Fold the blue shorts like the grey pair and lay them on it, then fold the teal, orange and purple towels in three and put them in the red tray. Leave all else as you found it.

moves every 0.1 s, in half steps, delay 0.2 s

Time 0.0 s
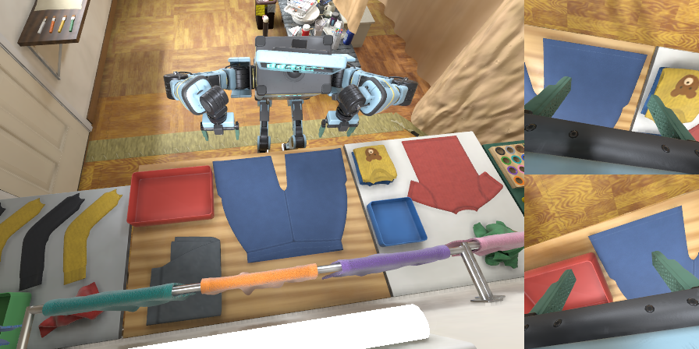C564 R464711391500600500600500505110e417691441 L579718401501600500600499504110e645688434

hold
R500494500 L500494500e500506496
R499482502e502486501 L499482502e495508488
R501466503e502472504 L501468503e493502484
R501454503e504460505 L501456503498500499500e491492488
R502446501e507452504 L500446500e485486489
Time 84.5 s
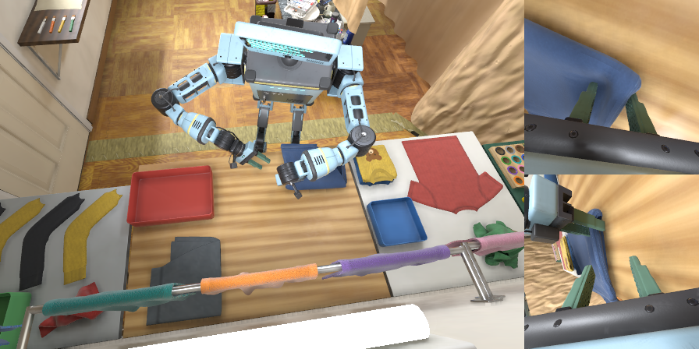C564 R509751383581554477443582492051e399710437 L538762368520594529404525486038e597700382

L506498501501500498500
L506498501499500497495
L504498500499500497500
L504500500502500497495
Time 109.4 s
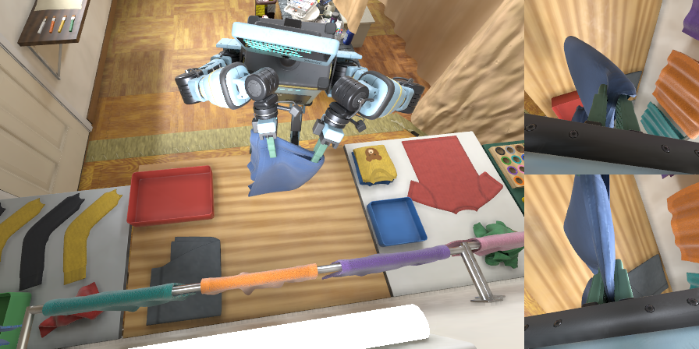C564 R511669346519586452490453412008e443659408 L541668343471586457490453412013e619655397

B510480506
B511478506
B511476507
B512474508
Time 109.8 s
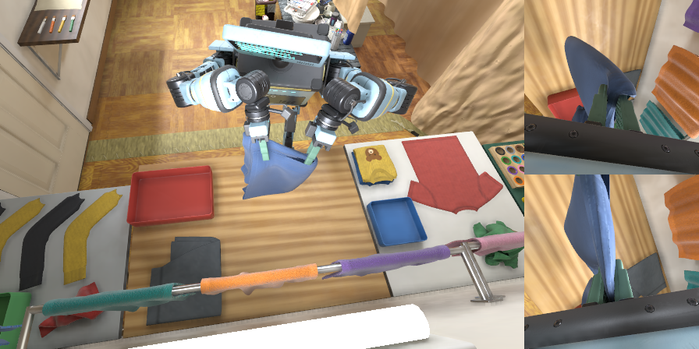C564 R506669344519586453492453412008e436659404 L535668340472586457491453412013e613655396

B513471508
B514469508
B515468509
B516467510
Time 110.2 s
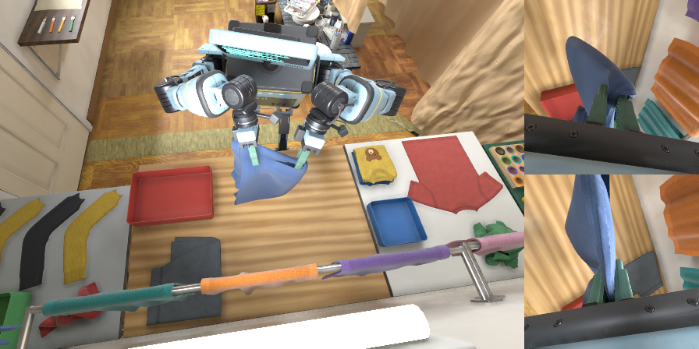C564 R497669339520586453494453412008e427659398 L527668337473586456493453412013e603655394

B517465510
B517464510
B518463511
B518462511
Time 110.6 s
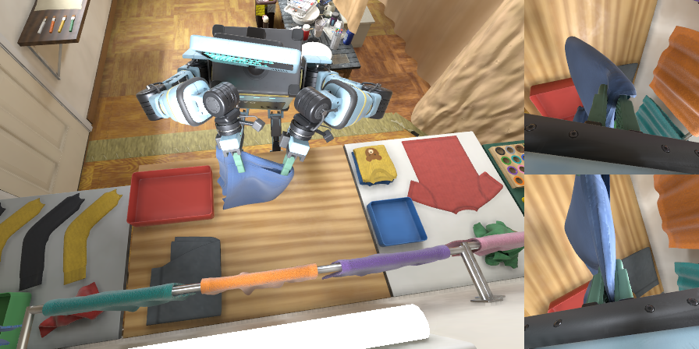C564 R487669333522586454496453412008e414659390 L516668331474586456495453412013e591655391

B518461511
B519460511
B519460512
B519460512
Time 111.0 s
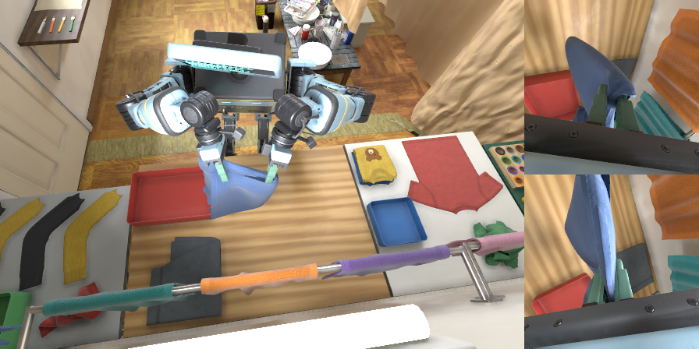C564 R475669325523586454499453412008e401659380 L504668325476586455498453412013e577655387

B519460511
B519460511
B519460511
B519461512
